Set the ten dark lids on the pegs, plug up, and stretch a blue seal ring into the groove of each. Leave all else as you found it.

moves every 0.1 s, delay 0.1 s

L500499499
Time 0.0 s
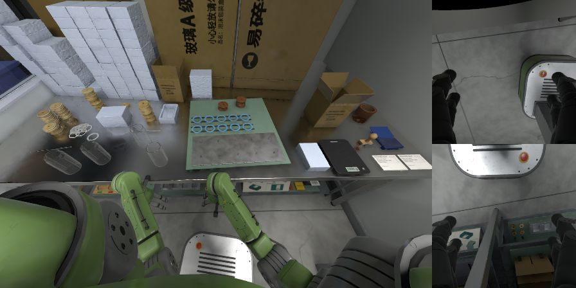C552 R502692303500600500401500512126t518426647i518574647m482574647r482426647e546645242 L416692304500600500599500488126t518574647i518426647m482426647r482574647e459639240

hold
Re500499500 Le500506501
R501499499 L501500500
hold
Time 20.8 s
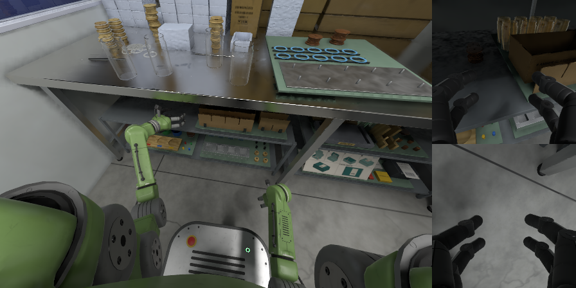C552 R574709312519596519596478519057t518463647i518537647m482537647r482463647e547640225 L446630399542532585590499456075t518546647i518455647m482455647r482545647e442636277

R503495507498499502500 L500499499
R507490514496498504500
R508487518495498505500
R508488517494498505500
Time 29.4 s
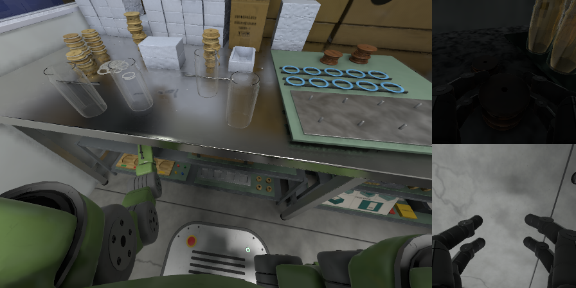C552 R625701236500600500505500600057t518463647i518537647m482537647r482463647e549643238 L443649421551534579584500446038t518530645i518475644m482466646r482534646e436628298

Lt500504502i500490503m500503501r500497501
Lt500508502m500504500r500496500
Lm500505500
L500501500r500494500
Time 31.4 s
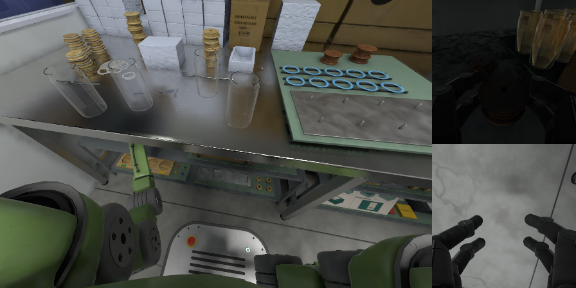C552 R625701236500600500505500600057t518463647i518537647m482537647r482463647e549643238 L441641404550534580585500447045t518531646i518469647m482466647r482534647e438633284

Lr500484496
Lm500517496r500483496
hold
Lm500518496r500482496 B499500500
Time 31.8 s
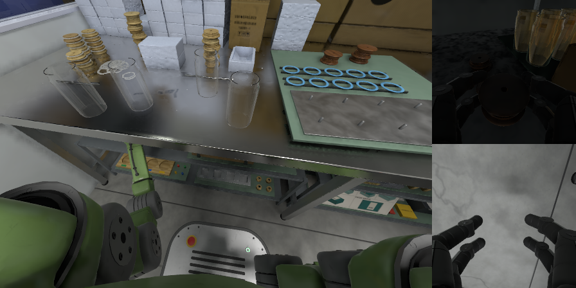C552 R625701236500600500505500600057t518463647i518537647m482537647r482463647e549643238 L441640402550534579584500446045t518531646i518469647m482466647r482534647e438634282

B492500500
L500499499m500519496r500481495 B480500500
B465499499
Lm500520495r500480495 B453499499
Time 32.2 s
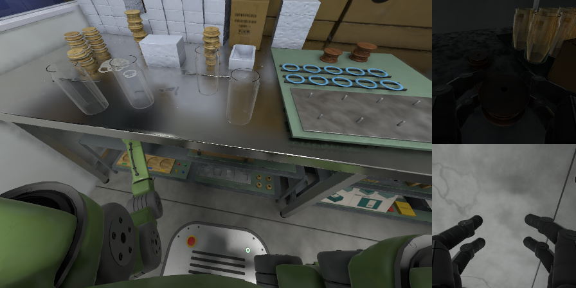C552 R625701235500600499505501600057t518463647i518537647m482537647r482463647e549643238 L441641401551534579584500446045t518531646i518469647m482466647r482534647e438634283

Lr500480495 B443499499
Lm500521495 B438499499
Lr500479494 B437499499
Lm500522495 B440499499
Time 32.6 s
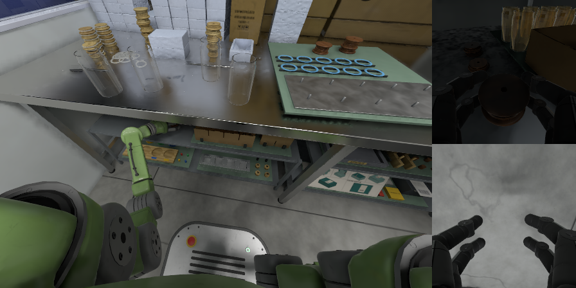C552 R625701236500600500505500600057t518463647i518537647m482537647r482463647e549643241 L441640402551534579584500446045t518531646i518469647m482466647r482534647e439634286

Lr500478494 B446499499
Lm500523494 B455499499
Lr500477494 B468499499
Lm500524494 B483499500
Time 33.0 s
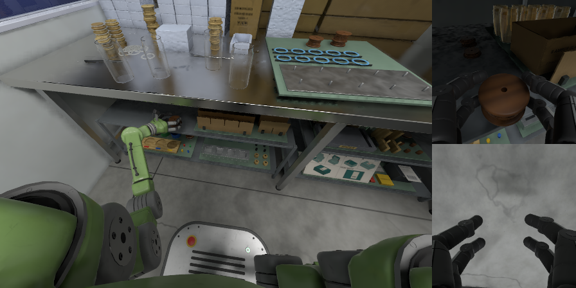C552 R625701236500600500505500600057t518463647i518537647m482537647r482463647e549643240 L441640402551534579584500446045t518531646i518469647m482466647r482534647e438634285

hold
Lm500525494r500476494
hold
Lm500526493r500475493
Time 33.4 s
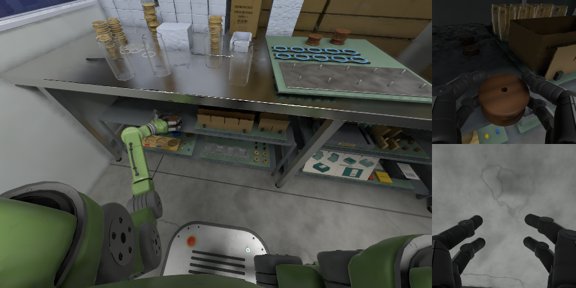C552 R625701236500600500505500600057t518463647i518537647m482537647r482463647e549643237 L441641402550534579584500446045t518531646i518469647m482466647r482534647e438634282

hold
Lr500474493
Lm500527493
hold
Lm500528492r500473493
hold
L502499497500501500500m500529492r500472493
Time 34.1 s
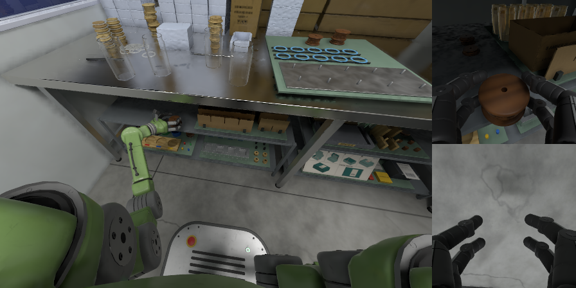C552 R625701236500600500505500600057t518463647i518537647m482537647r482463647e549643238 L441641402551534579584500446045t518531646i518469647m482466647r482534647e438634282

L514498486500509500500
L528496474500518500500r500471492
L535495468500522500500m500530491
L537495467500523500500
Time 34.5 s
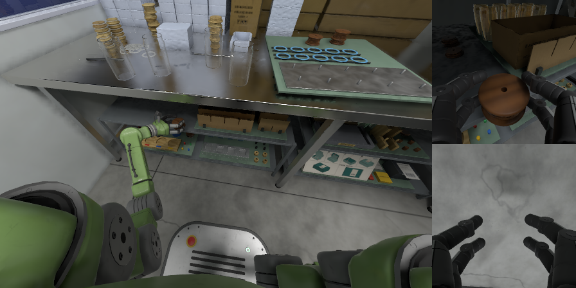C552 R625701236500600500505500600057t518463647i518537647m482537647r482463647e549643238 L449640395562534570575500434045t518531646i518469647m482467647r482534647e439634281

L537496467500524500500r500470491
L537495466500524500500
L537495466500524499500m500531490r500469491
L537495467500524499500
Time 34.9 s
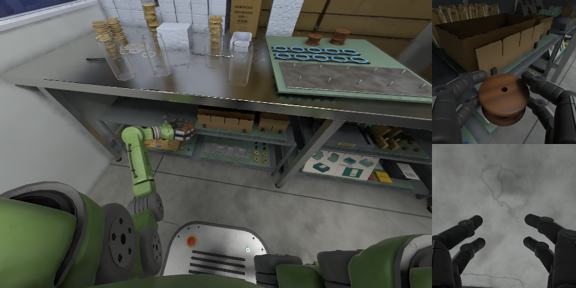C552 R625701236500600500505500600057t518463647i518537647m482537647r482463647e549643238 L464638381581534547550501413045t518531646i518469647m482467647r482534647e440633281

L538494467499523500500r500468490
L538493467499522500500m500532490
L538490467500520500500
L537487468500517500500r500467490
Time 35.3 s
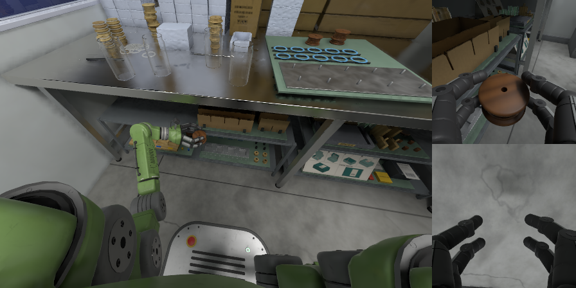C552 R625701236500600500505500600057t518463647i518537647m482537647r482463647e549643238 L480636366592534520521500402045t518531646i518469647m482467647r482534647e442632282

L537483469500514500500m500533489r500467489
L537481469500512499500r500466489
L536478469500510499500
L535476470500507500500m500534489
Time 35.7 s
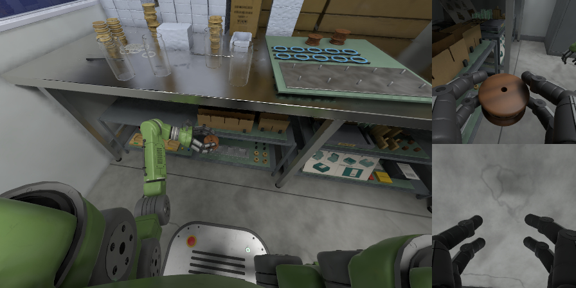C552 R625702236500600500505500600057t518463647i518537647m482537647r482463647e549643238 L495629353594534503503501400045t518531646i518469647m482467647r482534647e447631280

L534473471499504500500r500465488
L533471471
L532470472m500535488
L533469473r500464488
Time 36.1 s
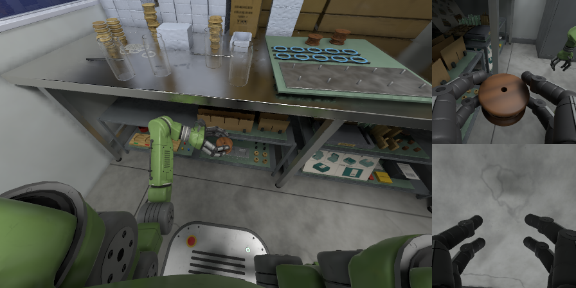C552 R625702236500600500505500600057t518463647i518537647m482537647r482463647e549643238 L509618342594535499499500400045t518531646i518469647m482467647r482534647e451630274

L533467475500499499500r500464487
L532466478500498499500m500536488r500463487e508498496
L531464482500496499500e509497500
L530462484500494500500m500536487e510494502
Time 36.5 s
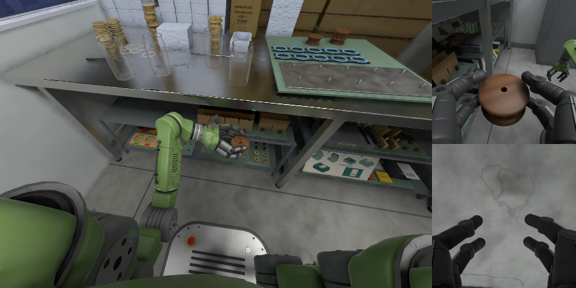C552 R625701236500600500505500600057t518463647i518537647m482537647r482463647e549643238 L523604332594535501501500400045t518531646i518469647m482467647r482533647e454629271

L529460488501492500500m500537487e512491505
L529459491501491499500r500462486e514488508
L528457496500489499500e517487512
L527456499500487499500
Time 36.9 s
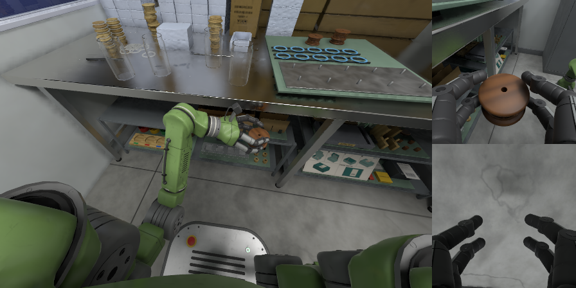C552 R625701236500600500505500600057t518463647i518537647m482537647r482463647e549643238 L536588328593535512513500401045t518531646i518469647m482467647r482533647e459626273

L526456501500486500500m500538486r500461485
L525456502500486500500
L526456505501486500500
L528458507501486499500m500539486
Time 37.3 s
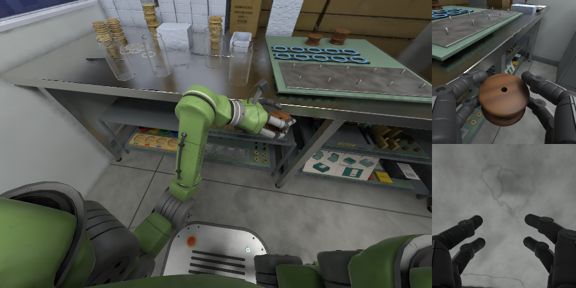C552 R625702236500600500505500600057t518463647i518537647m482537647r482463647e548643238 L547570329589535529532500405045t518531646i518469647m482467647r482533647e469617279

L530462511500487499500
L533465515500488500500
L535472520501489500500
L537479525501491500500m500539485e535477512
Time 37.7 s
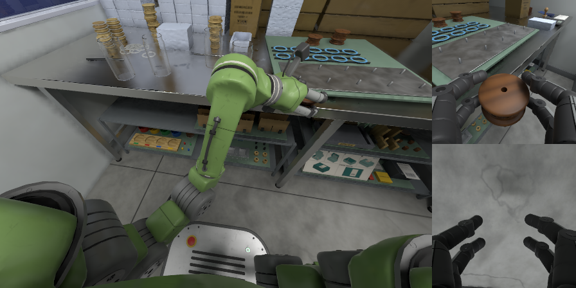C552 R625702236500600500505500600057t518463647i518537647m482537647r482463647e548643238 L560555335582535545548500412045t518531646i518469647m482467647r482533647e483604283

L538487529501493500500
L538493532
L537499534501497499500
L536502536
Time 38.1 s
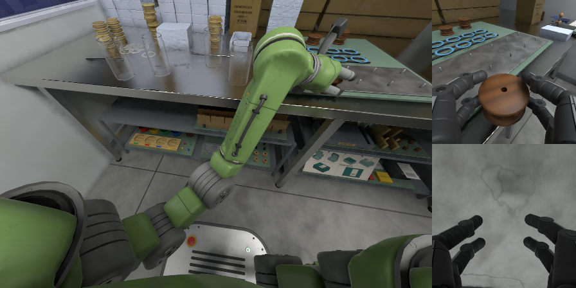C552 R625701236500600500505500600057t518463647i518537647m482537647r482463647e548643238 L576550347579535551554500416045t518531646i518469647m482467647r482533647e496595288

L536504535
L536505536500499500500
L535505536
L535505536501499500500
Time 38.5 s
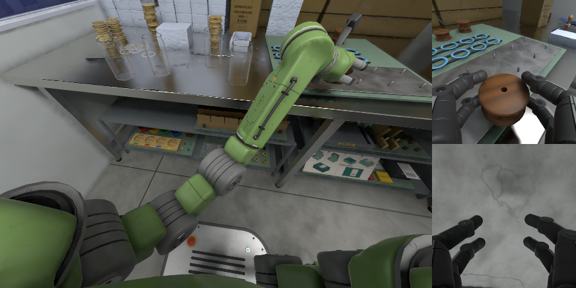C552 R625701236500600500505500600057t518463647i518537647m482537647r482463647e548643238 L592551362578535552556499417045t518531646i518469647m482467647r482533647e503587294

L535505536
L533505533501499500500
L520503522
hold
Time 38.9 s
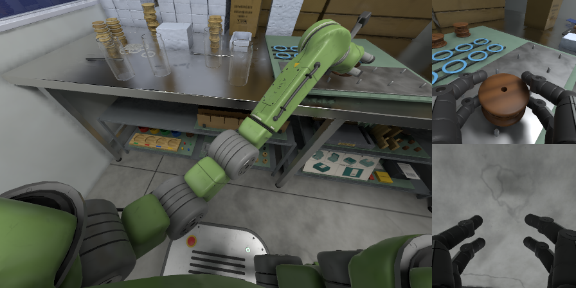C552 R625701236500600500505500600057t518463647i518537647m482537647r482463647e548643237 L606553375577535553557500418045t518531646i518469647m482467647r482533647e509576300

hold
hold
hold
hold
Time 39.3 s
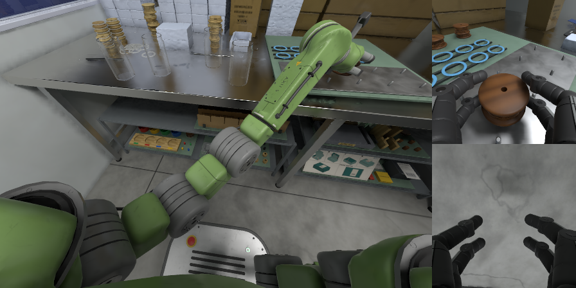C552 R625701236500600500505500600057t518463647i518537647m482537647r482463647e548643238 L607553376577534554557500418045t518531646i518469647m482467647r482533647e510574301

L498500500
L498500501
hold
hold
hold
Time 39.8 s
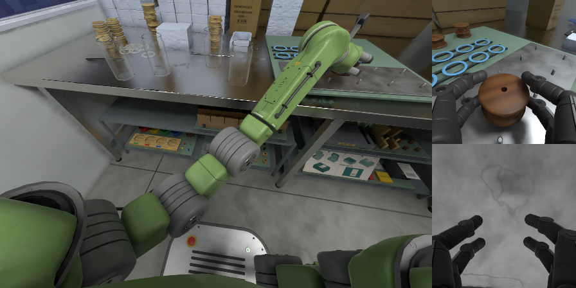C552 R625701236500600500505500600057t518463647i518537647m482537647r482463647e548643237 L606553377577534554557500418045t518531646i518469647m482467647r482533647e510574301

L490500493
L481501488500500499500
L476501486
L478501487
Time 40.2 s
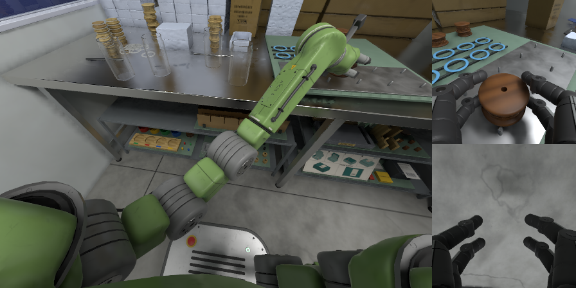C552 R625701236500600500505500600057t518463647i518537647m482537647r482463647e548643237 L603554375577534554557500418045t518531646i518469647m482467647r482533647e508578300

L484501491
L492501495
L497504498
L499508498
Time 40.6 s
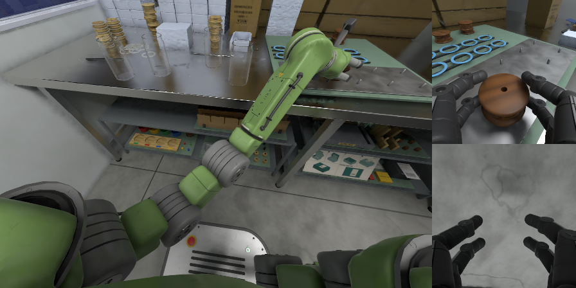C552 R625701236500600500505500600057t518463647i518537647m482537647r482463647e548643238 L597555371577534554557500418045t518531646i518469647m482467647r482533647e505584298

L499505499
L499501499
L499499499
hold
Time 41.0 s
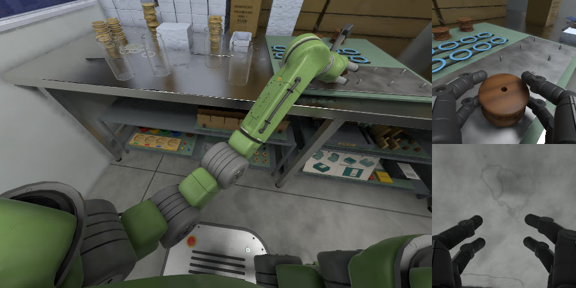C552 R625701236500600500505500600057t518463647i518537647m482537647r482463647e548643237 L596557371577534554557500418045t518531646i518469647m482467647r482533647e504586298

hold
hold
L499498499
L499497498
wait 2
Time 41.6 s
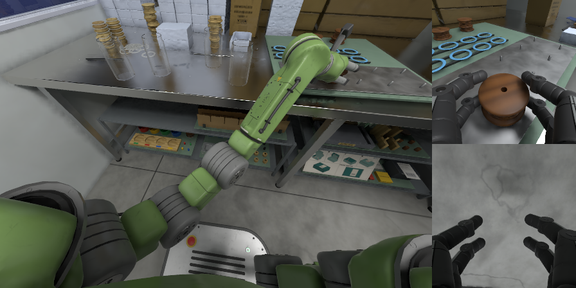C552 R625701236500600500505500600057t518463647i518537647m482537647r482463647e548643237 L596557371577534554557500418045t518531646i518469647m482467647r482533647e504586298

L499503498
L499508498t500504500i500496500m500536487r500464487
L499508499t500509500i500491500m500531489r500470489
Lt500514500i500486500m500524492r500476492
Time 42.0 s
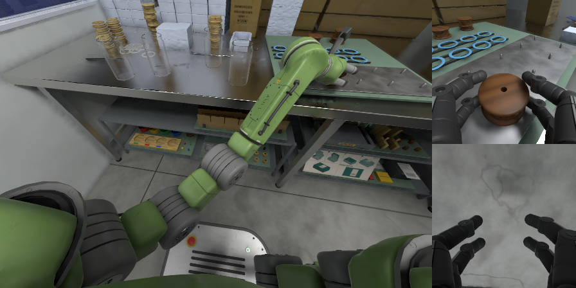C552 R625701236500600500505500600057t518463647i518537647m482537647r482463647e548643237 L596559371577534554557500418049t518533646i518467647m482467647r482533647e504587297

Lm500522493r500478493
Lm500521494r500481494
Lm500519495r500483495
Lm500517495r500485496
Lm500515496r500488497
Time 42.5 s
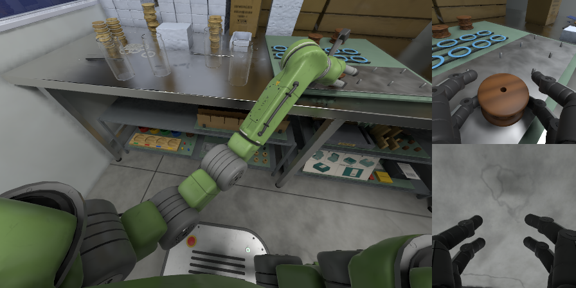C552 R625701236500600500505500600057t518463647i518537647m482537647r482463647e548643237 L596560371577534554557500418074t518545646i518455647m482465646r482533646e504587297

Lm500513497r500490497
Lm500511498r500492498
Lm500509498r500494499
Lm500507499r500496499
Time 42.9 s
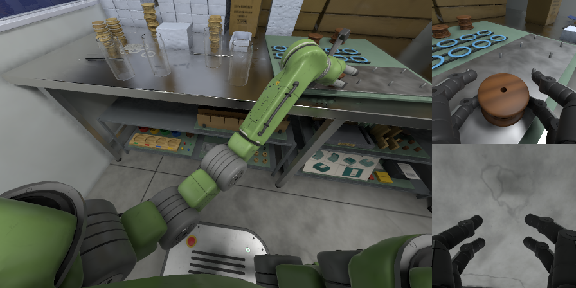C552 R625701236500600500505500600057t518463647i518537647m482537647r482463647e548643237 L596560371577534554557500418074t518545646i518455647m482465646r482534646e504587297

Lm500505499r500498500
Lm500503500r500501500
Lm500501500r500502500
Lm500499500r500504500
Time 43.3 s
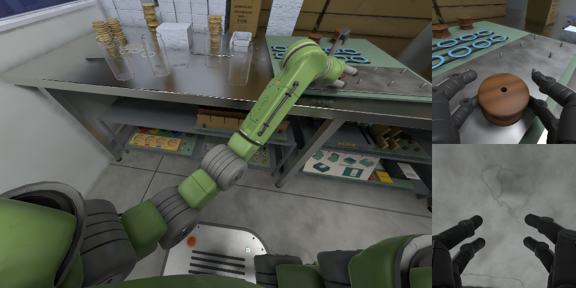C552 R625701236500600500505500600057t518463647i518537647m482537647r482463647e548643237 L596560371577534554557500418074t518545646i518455647m482465646r482535646e504588297

Lm500497500r500505501
Lm500496500r500508501
Lm500494501r500507501
L499499499m500493501r500505500
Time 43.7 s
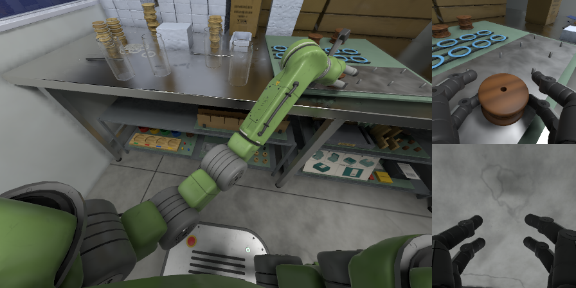C552 R625701236500600500505500600057t518463647i518537647m482537647r482463647e548643238 L596560371577534554557500418074t518545646i518455647m482462646r482540647e504588297

Lm500494500
Lm500496500
hold
hold
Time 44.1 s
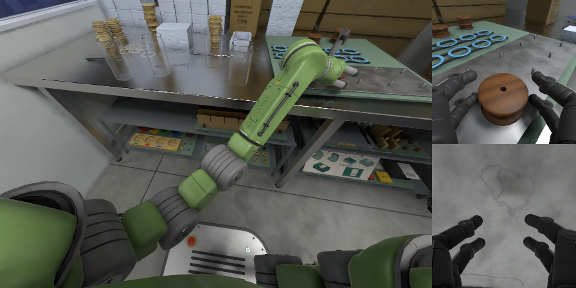C552 R625701236500600500505500600057t518463647i518537647m482537647r482463647e548643238 L596560371577534554557500418074t518545646i518455647m482455647r482545647e504588297

L489491493
L479482485
L472475479
Re500499500 L470476476e493503495
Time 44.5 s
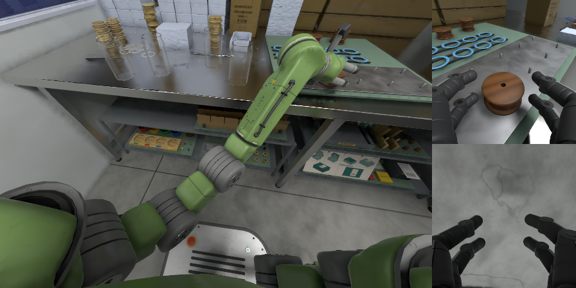C552 R625701236500600500505500600057t518463647i518537647m482537647r482463647e548643238 L591555367577534554557500418074t518545646i518455647m482455647r482545647e502588296

L465482468
L459490459500501500500
L455495453500502500500
L454499453499503501500
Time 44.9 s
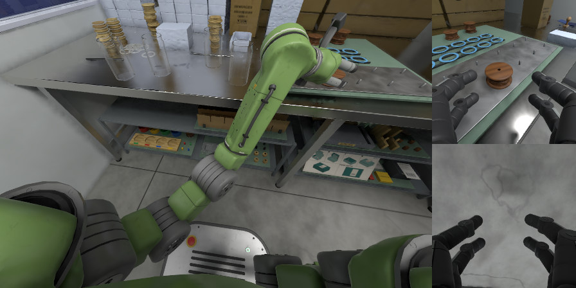C552 R625701236500600500505500600057t518463647i518537647m482537647r482463647e548643238 L576549352578533553556500417074t518545646i518455647m482455647r482545647e498592292

L454508457499505501500
L454518462499508501500
L454530469499511501500
Re500499500 L457539476500514501500e458536488
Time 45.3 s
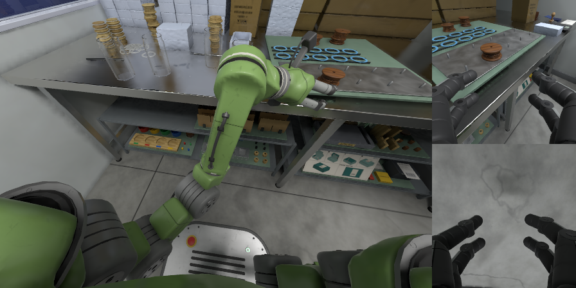C552 R625701236500600500505500600057t518463647i518537647m482537647r482463647e548643238 L558554335582533547549500413074t518546646i518455647m482455647r482545647e486601284

Re500498500 L460548483500516501500e457539488
L463552489499518501500
L465554494499519501500
L466555497499518500500
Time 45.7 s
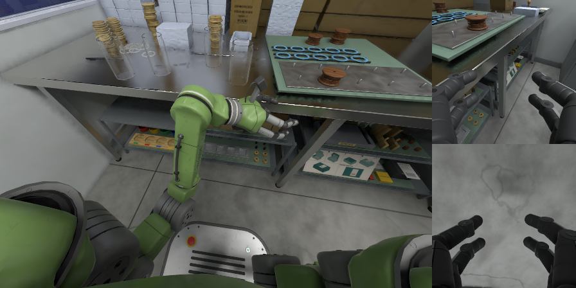C552 R625701236500600500505500600057t518463647i518537647m482537647r482463647e548642238 L542573328590534527529500404074t518546646i518455647m482455647r482545647e469617278

L465556500499517500500
L463554505500515500500
L461551511500512500500
L460549516499509501500
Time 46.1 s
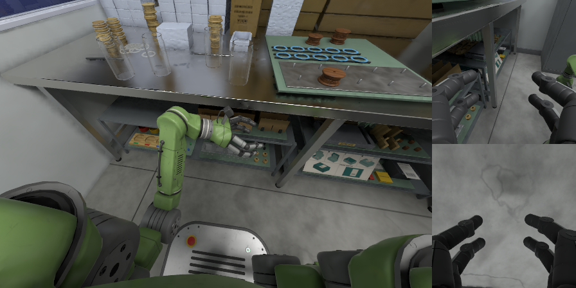C552 R625701236500600500505500600057t518463647i518537647m482537647r482463647e549642238 L527595329594533507507501400074t518546646i518455647m482455647r482545647e457626271

L459547522499507501500
L459543527500505500500
L459540531
L458538533
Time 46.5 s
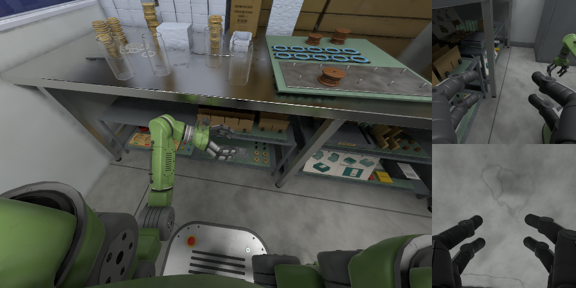C552 R625701236500600500505500600057t518463647i518537647m482537647r482463647e549642238 L511614338594533498498500400074t518546646i518455647m482455647r482545647e452629271

L457535533500498501500
L456533534500495501500
L455529535500492501500
L454525535500488501500
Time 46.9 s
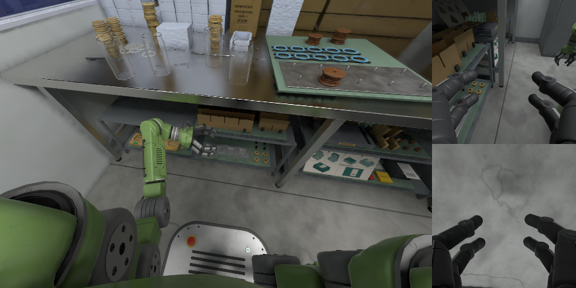C552 R625701236500600500505500600057t518463647i518537647m482537647r482463647e549642238 L493628352594533502502500400074t518546646i518455647m482455647r482545647e447630278

L452520535500484501500
L451516536500480501500
L450512537500477501500
L450508537500475500500
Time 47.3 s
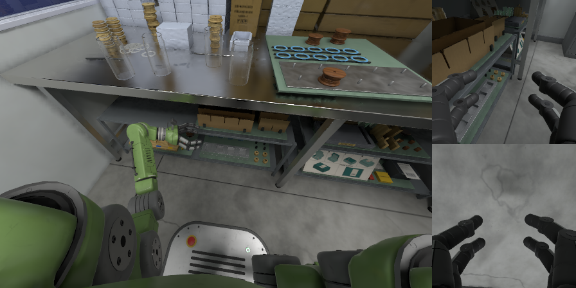C552 R625701236500600500505500600057t518463647i518537647m482537647r482463647e549642238 L473636368591534523525499403074t518546646i518455647m482455647r482545647e441630282

L450506537501473500500
L449506537501472501500
L450505536500471501500
L450505537500471501500
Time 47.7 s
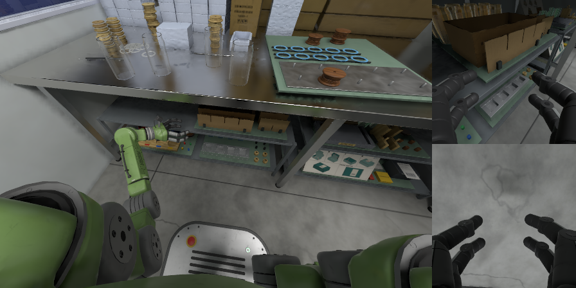C552 R625701236500600500505500600057t518463647i518537647m482537647r482463647e549642238 L452639384577534554558499418074t518546646i518455647m482455647r482545647e437631282

L450505537500472501500
L453504535500473501500
L470502522501482500500
L488500508
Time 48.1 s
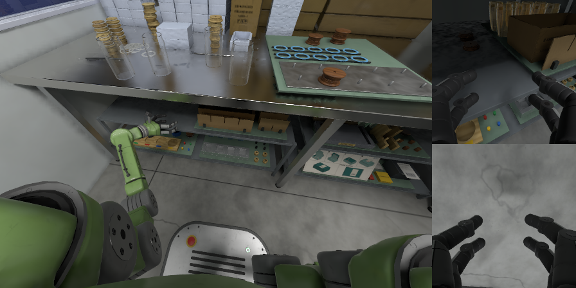C552 R625701236500600500505500600057t518463647i518537647m482537647r482463647e549642238 L432642399553534578583499444074t518546646i518455647m482455647r482545647e435631283

hold
L500499500
B501500500
B507500500
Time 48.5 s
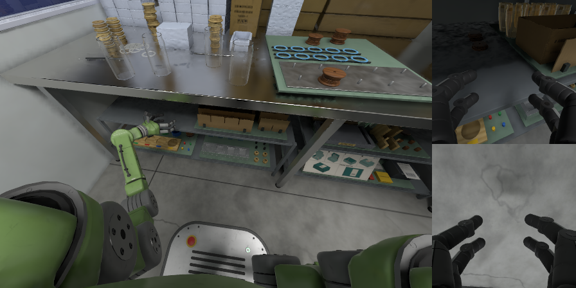C552 R625701236500600500505500600057t518463647i518537647m482537647r482463647e549642238 L431642400550534580585500447074t518546646i518455647m482455647r482545647e435632283

B520500500
B534501500
B547501500
B556501501
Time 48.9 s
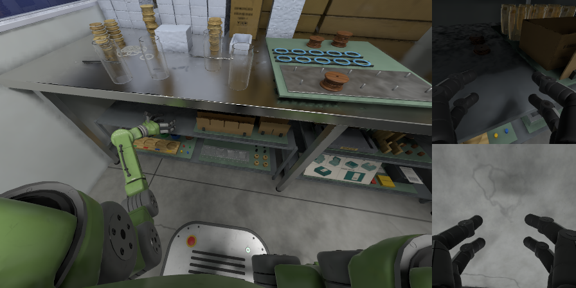C552 R625701236500600500505500600057t518463647i518537647m482537647r482463647e548642236 L431641400550533580585500447074t518546646i518455647m482455647r482545647e434632281

B562501501
B564501501
B562501500
B556501500
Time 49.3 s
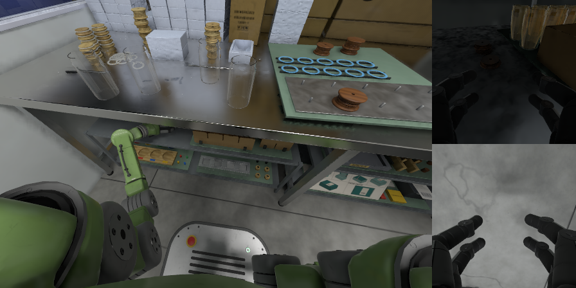C552 R625701236500600500505500600057t518463647i518537647m482537647r482463647e548642234 L431642400550534580585500447074t518546646i518455647m482455647r482545647e434632279

B549501500
B537501501
B523501501
hold
